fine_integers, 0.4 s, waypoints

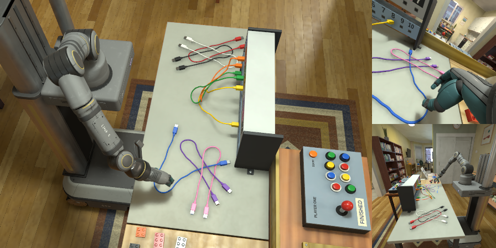R 362 -335 69, 7 24 -97, 96 -30 0, 17, tips 13 18 105, 13 60 105, 6 36 62. Base. Camera 491 -824 1262, -6 51 -86, 99 12 0
36232,-33545,6941,-23918,-17640,-3101,1715,1258,1839,10467,1269,5980,10530,556,3647,6194,0,0,0

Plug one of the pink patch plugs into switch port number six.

42062,-36457,7265,-25897,-20745,4084,1720,1270,1849,10468,1267,5955,10530,554,3652,6211,20,7,0
